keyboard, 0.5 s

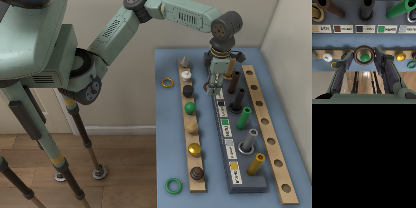R 202 721 665, -1 100 -1, 2 -1 -100, 54. Base. Camera 901, 0 78 62, 100 0 0

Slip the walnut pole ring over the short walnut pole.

> d86 r8 w65 x10
